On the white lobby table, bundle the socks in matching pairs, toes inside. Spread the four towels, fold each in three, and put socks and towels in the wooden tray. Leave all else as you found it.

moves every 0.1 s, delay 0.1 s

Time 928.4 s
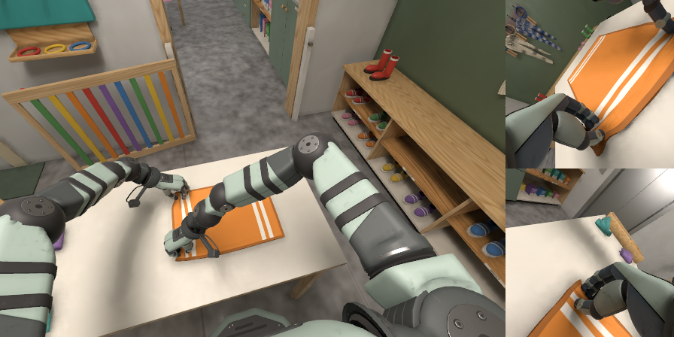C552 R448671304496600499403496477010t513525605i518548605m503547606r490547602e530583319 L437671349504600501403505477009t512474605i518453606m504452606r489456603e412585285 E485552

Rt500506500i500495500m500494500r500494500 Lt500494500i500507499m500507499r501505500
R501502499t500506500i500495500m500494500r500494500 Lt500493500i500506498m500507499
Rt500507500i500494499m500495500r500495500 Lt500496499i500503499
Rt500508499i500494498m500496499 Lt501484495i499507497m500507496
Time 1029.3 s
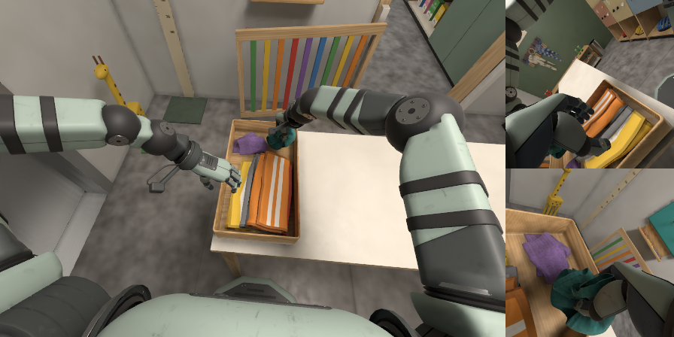C559 R525652374503599490475510596009t513520605i518542605m503542606r489540602e560562303 L480630314507600499401507511046t513490605i517431605m503431605r490431602e398548290 E505558

R500518498
R501517498
R502514499
R502511500
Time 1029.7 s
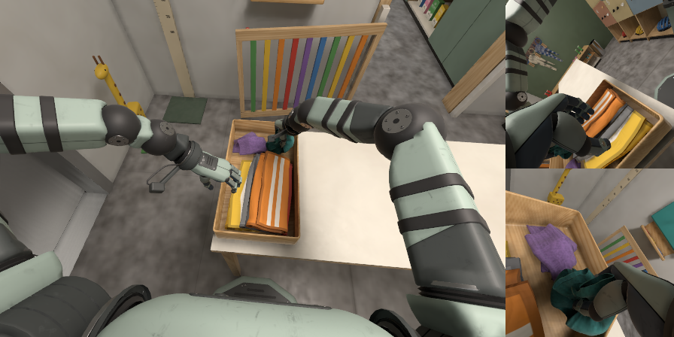C559 R525660374503599490475511596009t513520605i518542605m503542606r489540602e559568304 L480630314507600499401507511046t513490605i517431605m503431605r490431602e399548290 E505558

R502510501
R502509501
R502509501
R502509500
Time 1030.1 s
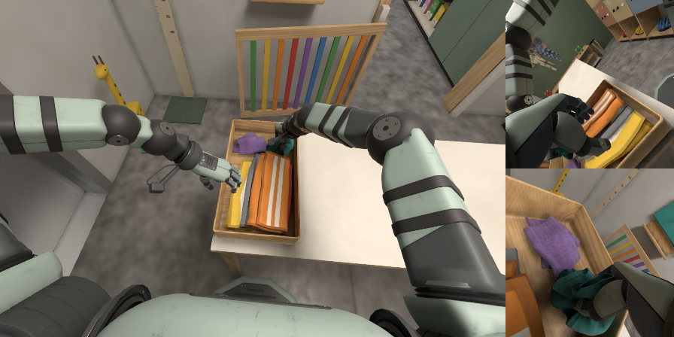C559 R526664375503599490475510596009t513520605i518542605m503542606r489540602e557572304 L480630314507600499401507511046t513490605i517431605m503431605r490431602e399548290 E505558

R502505500
hold
hold
hold
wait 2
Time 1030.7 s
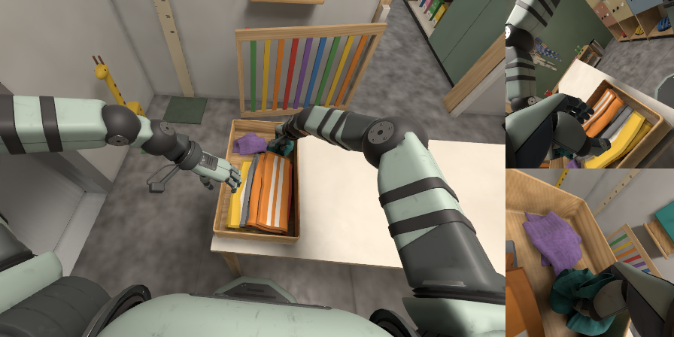C559 R526666376503599490475510596009t513520605i518542605m503542606r489540602e557575304 L480630314507600499401507511046t513490605i517431605m503431605r490431602e399548290 E505558

R502499498
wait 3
Rt500515497i499494498m500499499r500501501
Rt499498501i501513503m500517503r498519504
Rt499480501i501533502m500537502r497539503
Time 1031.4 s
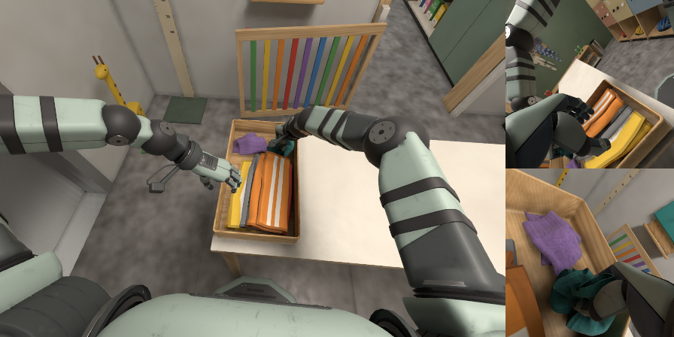C559 R526666376503599490475510596009t513520605i518542605m503542606r489540603e557574304 L480630314507600499401507511046t513490605i517431605m503431605r490431602e399548290 E505558

Rt500471499i500542499m500544499r501544498
Rt501471497i499537496r501528497
Rt500483496i499521495r503512497
Rt500493498i500509497r501507498
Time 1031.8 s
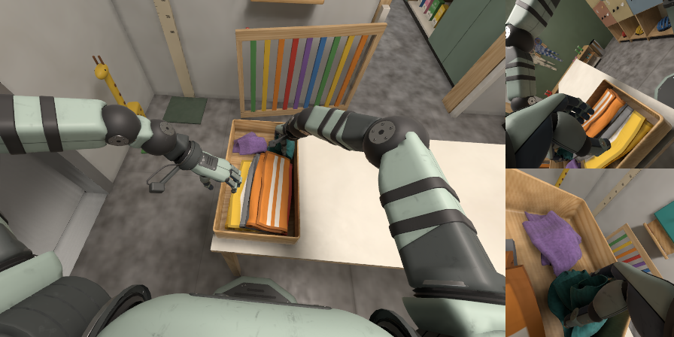C559 R526666376503599490475510596080t513493604i518584606m503587606r488584604e557574304 L480630314507600499401507511046t513490605i517431605m503431605r490431602e399548290 E505558

hold
Ri500503499
Rt500501500
hold
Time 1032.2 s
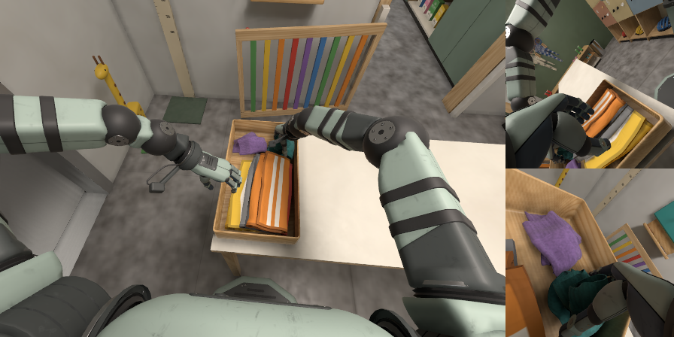C559 R526666376503599490475510596080t513488603i518587605m503590606r489590602e557574304 L480630314507600499401507511046t513490605i517431605m503431605r490431602e399548290 E505558

hold
hold
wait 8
R501495499
R501491499
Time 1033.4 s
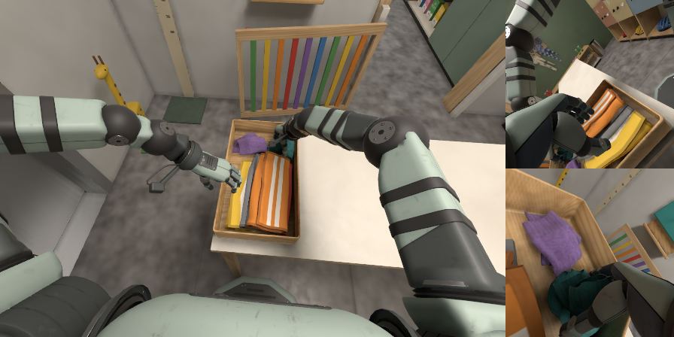C559 R526666375503599490475510596080t513490603i517589604m503590606r489590602e557574304 L480630314507600499401507511046t513490605i517431605m503431605r490431602e399548290 E505558

R501488499
R500488498e503495500
R500489498e504496500
R501489498
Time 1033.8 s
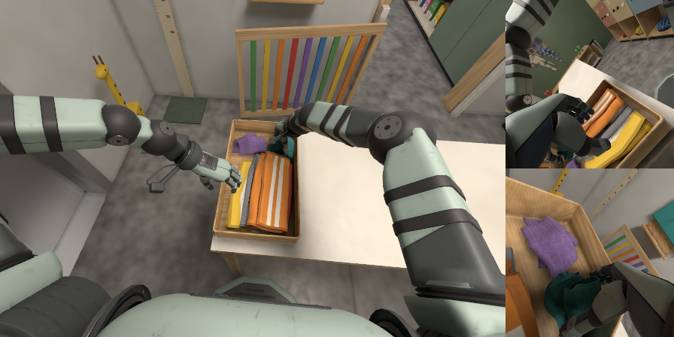C559 R526662376503599490475510596080t513490603i517589604m503590606r489590602e558571304 L480630314507600499401507511046t513490605i517431605m503431605r490431602e399548290 E505558

R501489499
R501488499
R502483498
R504478497
